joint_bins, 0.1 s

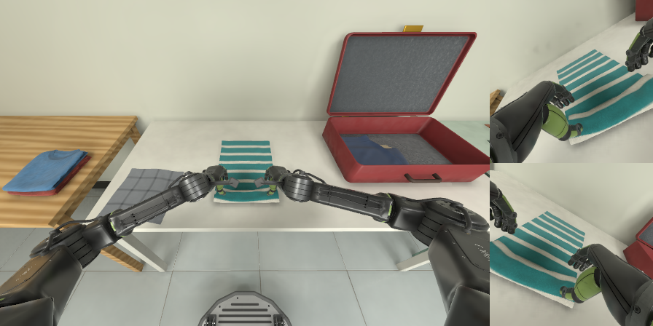R joints 58 40 -82 111 18 -64 85, 511 -92 78, 16 20 -97, 99 -1 16, 48, tips 15 15 125, 21 78 126, 4 78 125, -12 79 121, -28 81 109. L joints 42 35 -62 110 15 -68 70, 512 81 78, 16 -20 -97, -99 1 -16, 48, tips 15 -15 124, 21 -78 125, 4 -78 125, -13 -79 122, -28 -80 109. Torso joints 415. Base. Head 0 46. Camera 104 0 625, 69 0 -72, 0 -100 0

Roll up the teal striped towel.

121 130 127 135 107 125 136 140 128 128 128 128 128 128 128 128 128 128 128 128 128 128 128 120 131 126 135 106 132 136 140 128 128 128 128 128 128 128 128 128 128 128 128 128 128 128 127 128 128 128 128 128
